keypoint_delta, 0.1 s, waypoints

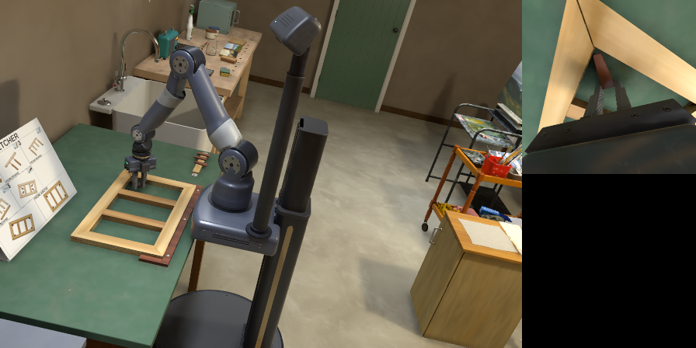R -287 983 1629, 1 100 -2, 78 0 63, 22. Base. Camera 1002, 9 46 88, 98 -20 0

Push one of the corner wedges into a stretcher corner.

R500500501517501515482501486 B500500500
